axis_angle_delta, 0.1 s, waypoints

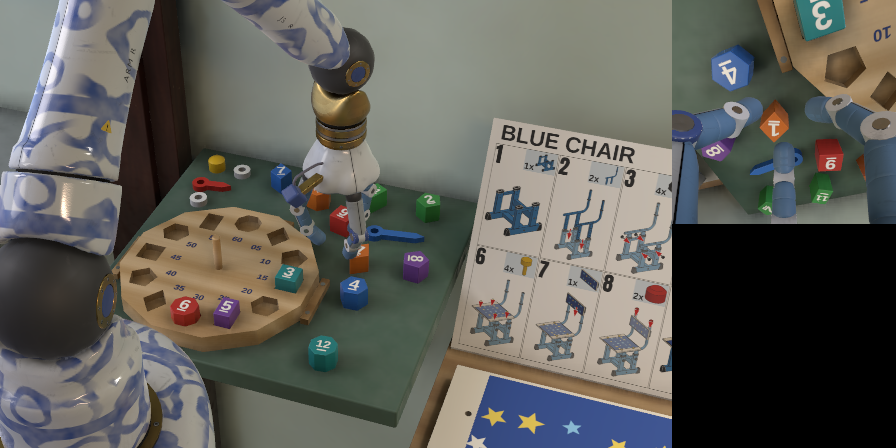R 494 -127 65, 0 0 -100, 77 64 0, 38, tips 0 -27 146, 24 13 147, -23 13 147. Base. Camera -544 -453 935, 75 24 -62, 30 -95 0

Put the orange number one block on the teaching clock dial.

position: 1.6 -1.1 -0.3; rotation: -0.01 -0.29 -0.96 1.4; gripper: 3.7; thumb: 0.0 0.0 0.0; index: 0.0 0.0 0.0; middle: 0.0 0.0 0.0
base: 0.0 0.0 0.0
